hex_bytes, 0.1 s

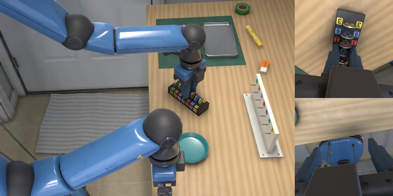R 7 771 398, 0 100 0, 2 0 -100, 94. L 99 856 768, 0 100 0, -75 0 -66, 21. Camera 905, -3 75 66, 100 4 0

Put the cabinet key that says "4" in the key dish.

800800800800800800000800800800800800800FFF
